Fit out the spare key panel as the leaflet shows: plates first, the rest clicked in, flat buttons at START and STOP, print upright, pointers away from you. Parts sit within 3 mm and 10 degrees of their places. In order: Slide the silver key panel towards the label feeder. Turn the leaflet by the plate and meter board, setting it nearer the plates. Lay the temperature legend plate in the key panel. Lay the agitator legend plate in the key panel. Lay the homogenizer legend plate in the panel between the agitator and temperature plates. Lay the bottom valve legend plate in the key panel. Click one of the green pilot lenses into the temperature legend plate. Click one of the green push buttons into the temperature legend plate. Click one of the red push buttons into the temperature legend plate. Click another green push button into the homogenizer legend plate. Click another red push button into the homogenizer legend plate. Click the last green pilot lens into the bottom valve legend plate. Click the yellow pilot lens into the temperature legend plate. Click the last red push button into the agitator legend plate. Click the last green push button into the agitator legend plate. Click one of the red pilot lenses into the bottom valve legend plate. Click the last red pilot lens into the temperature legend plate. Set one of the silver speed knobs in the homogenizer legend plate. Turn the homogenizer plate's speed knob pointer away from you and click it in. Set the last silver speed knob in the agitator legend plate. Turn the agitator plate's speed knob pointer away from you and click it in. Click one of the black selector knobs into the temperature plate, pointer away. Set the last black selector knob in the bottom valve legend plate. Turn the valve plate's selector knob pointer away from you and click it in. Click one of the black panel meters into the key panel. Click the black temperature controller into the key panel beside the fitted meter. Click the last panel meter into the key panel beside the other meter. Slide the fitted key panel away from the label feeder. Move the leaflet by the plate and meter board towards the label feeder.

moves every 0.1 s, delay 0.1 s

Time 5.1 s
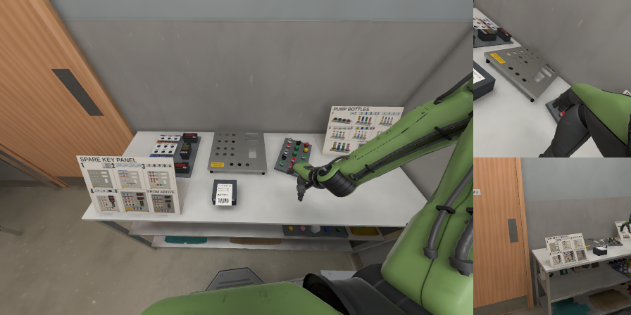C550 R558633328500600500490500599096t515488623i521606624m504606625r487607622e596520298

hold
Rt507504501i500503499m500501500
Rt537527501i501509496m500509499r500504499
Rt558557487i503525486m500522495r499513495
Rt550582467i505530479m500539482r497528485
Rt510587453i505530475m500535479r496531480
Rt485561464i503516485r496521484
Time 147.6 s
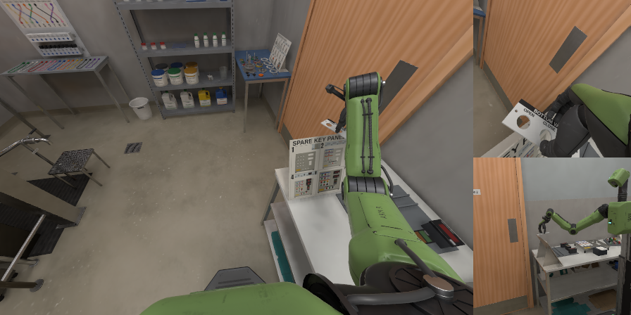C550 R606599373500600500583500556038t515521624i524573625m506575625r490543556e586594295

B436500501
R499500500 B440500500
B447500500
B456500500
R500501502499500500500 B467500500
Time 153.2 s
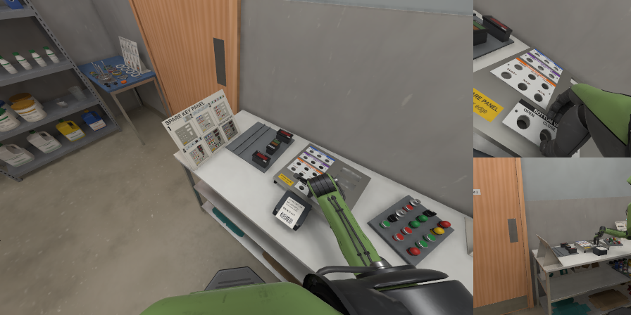C550 R586659333501600500573500568038t515521624i524573625m506575625r490543556e588623246

R500505500
R499505500500500501500
R499505500
R500504500
R500503500
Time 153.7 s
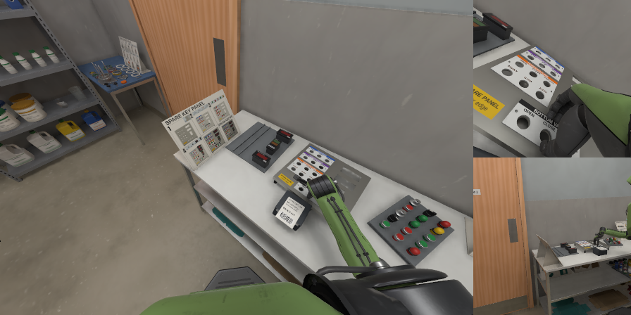C550 R586661334500600500573500568038t515521624i524573625m506575625r490543556e587624245

hold
hold
Rt500505499i499499500m500497499r500500501
Rt500500501i500502500m500500499r500498504
Rt500495500i500506500m500504500r500498508
Rt500493500i500507500m500505500r500500507
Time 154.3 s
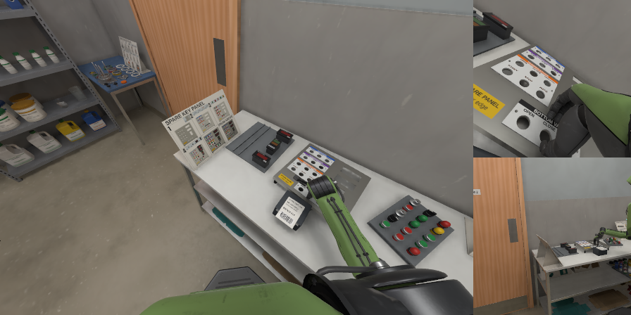C550 R587662334500600500573500568038t515521624i524573625m506575625r490542558e587624245

Rt500492500i500507501r500499506
Rt500492500i500503500
Ri500501500
Rt500499500
Rt500502500
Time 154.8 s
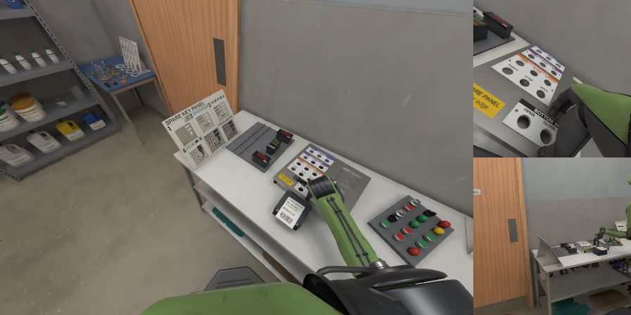C550 R586662334500600500573500568053t515512624i524580625m506580625r490540566e587624245

hold
R500499500
R500498500
R500495500500501500500
R500490500500502500500
R499486500500503500500
R499482500500504499500
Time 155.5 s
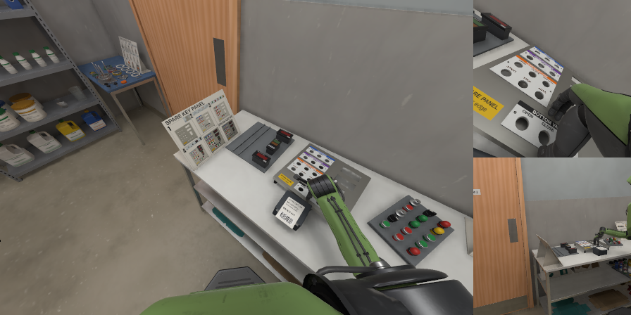C550 R586660333500600500574500567052t515513624i524580625m506580625r490540566e588623246

R507481505500507499500t500505500i500495500m500495500
R519483514500510498500
R532489524499513498500i500495500
R542496529499515498500t500504500i500495500m500496500
R548500531499516499500
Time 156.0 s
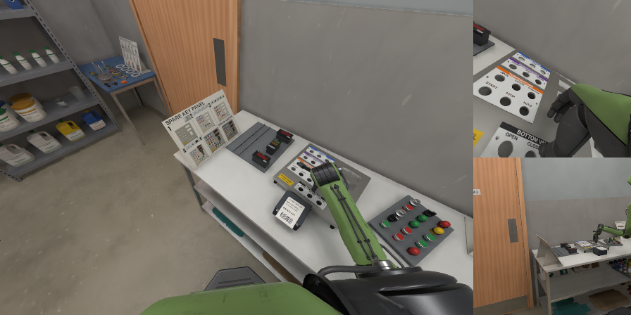C550 R594652339502600499584498555043t515518624i524576625m506575625r490540566e589621255

R550499530500516500500t500500501i500501500m500500501
R549496528501516500500t500504500i500499500m500499500
R547495524502515501500t500502500m500499500
R542495519502512501500t500504499i500497500m500497499
R536496514502510501500t499500500i500501500m499500500
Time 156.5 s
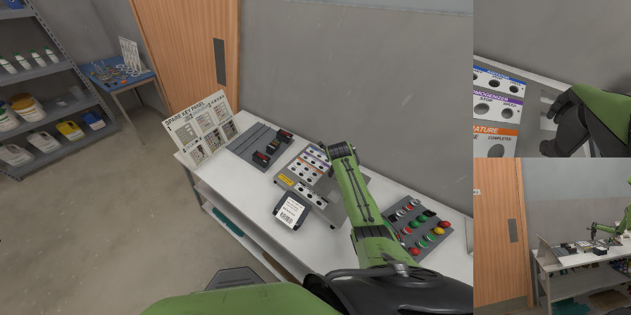C550 R620651355501600498596500527036t515522624i524572625m506572625r490540566e591611276

R525497508502507500500i500500501m500500501
R512498502501503500500t500499500i500501500
Ri500499500
Rm500500499
hold
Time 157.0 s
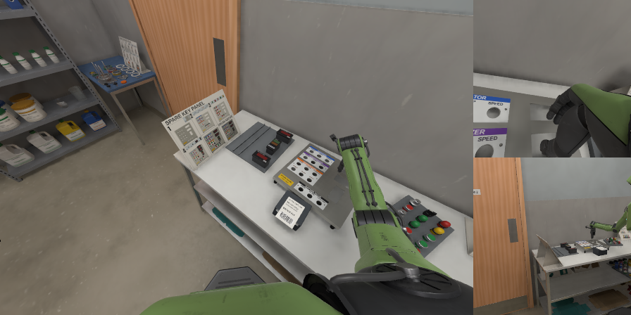C550 R629650358500600500598500519035t515522624i524572625m506572626r490540566e592608280

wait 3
R500500500
hold
hold
R500500500 B500500499
B502500491
B505500477
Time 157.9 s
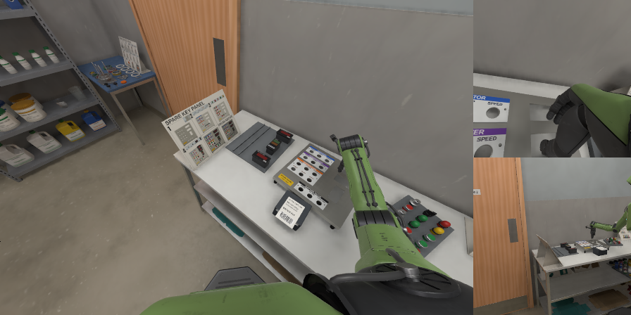C550 R629650358500600500598500519035t515522624i524572625m506572625r490540566e592608280

R501500499 B508500459
B510499445
R502501499500501500500 B512499435
B514499430
B514499430
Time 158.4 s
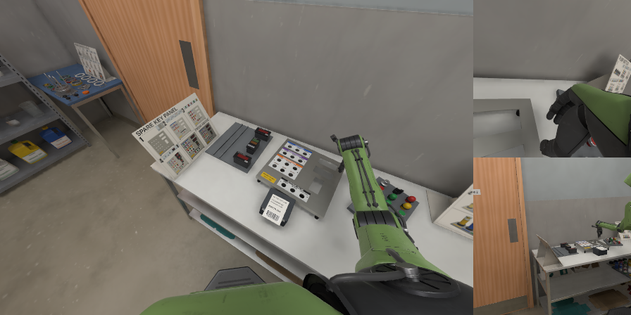C550 R630650358500600500598500518035t515522624i524572625m506572625r490540566e592608280

B513499434
B511499442
B509499454
B506500470
R498499500 B503500487
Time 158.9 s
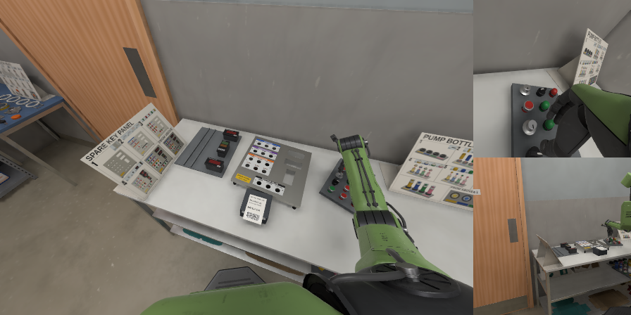C550 R629650358500600500598500518035t515522624i524572625m506572625r490540566e592608280

R497499501500499500500
hold
hold
hold
R506497501
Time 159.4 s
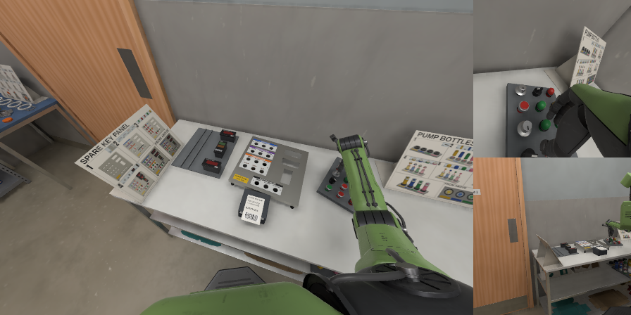C550 R629650358500600500598500519035t515522624i524572625m506572625r490540566e592608280

R513495503499501500500
R521502502500502500500
R524513499500502500500
R522519496
R517520496
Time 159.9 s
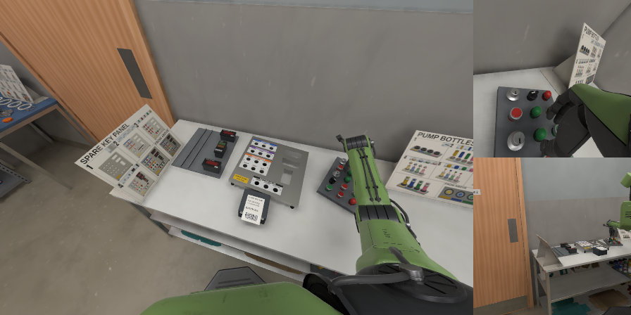C550 R639653358500600499599500516035t515522624i524572625m506572625r490540566e593604283

R510519496
R505516497501499500500
R502509498
R500503499
hold
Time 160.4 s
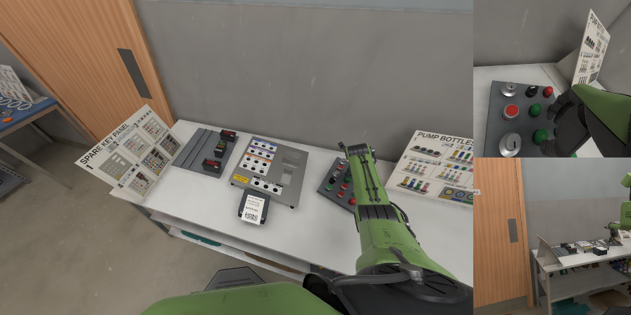C550 R642660357500600500599500517035t515522624i524572625m506572625r490540566e593605282

hold
R499506500500498500500
R499513500500496500500
R500516500500496500500
R500513501500497500500t500503500i500496500m500497500
R500509501500497500500t500504500i500495500m500496500
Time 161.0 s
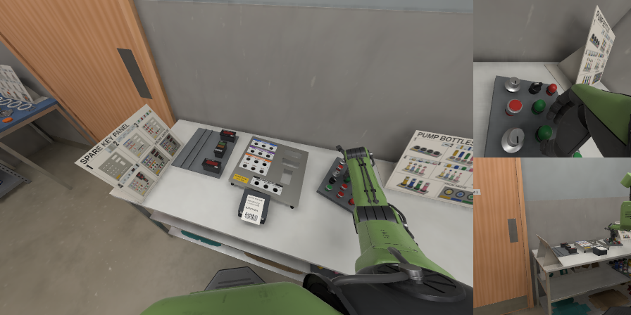C550 R642665357500600500598500522035t515522624i524571625m506572625r490540566e592606282

R499505500i500495500m500496500
Rt500503500i500495500m500496500
R500500500t500503500i500495500m500496500
Rt500503500i500495500m500496500
Rt500503500i500494500m500496500
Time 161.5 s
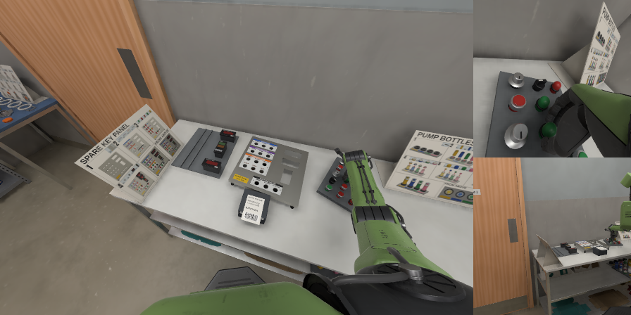C550 R642667357500600500597500524022t515527624i524563626m506566625r490540566e591606282

Rt500504500i500494499m500496500
Rt500499500i500500499m500496500
Rm500496500
R500498500t500502500i499498500m500501500
R499496500500501500500t501509498i499495499m500498499r500500499
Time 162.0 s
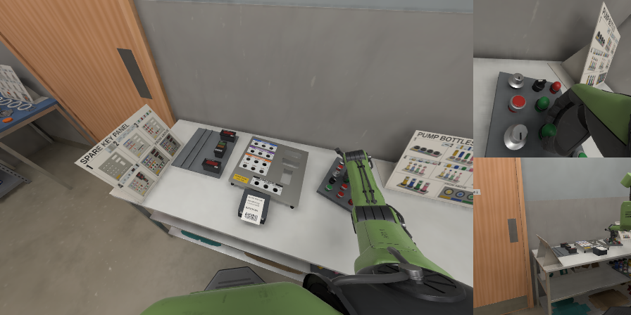C550 R642667357500600500597500524020t515527624i524562625m506561625r490540566e592606282

R499494500500502500500t501510498i499494499m500497498r500500497
R500492500t501510497i499494498m500496498
R500489500500502499500t501510497i499493498m500496498r500500497
R499486500500503499500r500500497
R499482500500503500500t501510498
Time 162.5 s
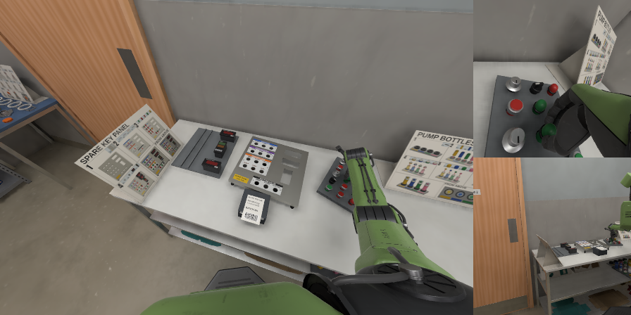C550 R642663357501600500598500521017t515529624i524561626m506561625r490540562e593606282

R498478502499503500500t501511498r500500497
R489474508499499500500i499493498m500496499r500501497
R478472514500493499500
R466475519500487499500t501512497i498492498r500501498
R457480521499483500500m499495498r500501498
